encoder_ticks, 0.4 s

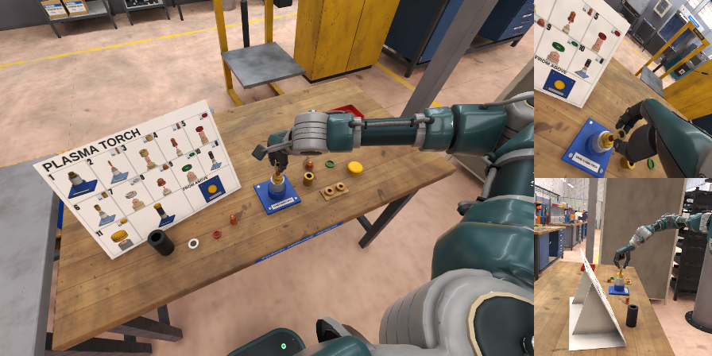R joints 88 70 -106 122 44 -57 68, 501 -235 157, 0 0 -100, 100 -1 0, 15, tips 15 32 124, 24 62 126, 6 62 125, -10 43 56, -22 42 51. Torso joints 766. Base. Head -24 53. Camera 121 -35 659, 55 -24 -80, -40 -92 0
3053,2848,842,3435,2553,1397,2826,15,15,32,124,24,62,126,6,62,125,-10,43,56,-22,42,51,766,0,0,2048,1779,2647

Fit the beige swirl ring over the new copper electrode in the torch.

3038,2844,839,3429,2536,1407,2835,1,16,42,122,23,57,124,6,57,123,-10,43,56,-21,42,51,766,0,0,2048,1779,2646
